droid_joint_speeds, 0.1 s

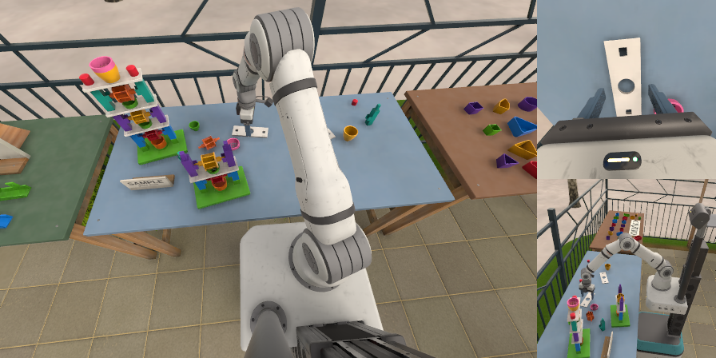R joints -17 47 90 0 43 -64, 631 179 38, 0 1 -100, -99 15 0, 74. Torso joints 410. Base. Camera -11 145 704, 49 -4 -87, -8 -100 0

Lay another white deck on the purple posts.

[0.00, 0.09, 0.00, 0.00, -0.09, -0.01, 0.33, 0.000, 0.000, 0.000, 0.00]
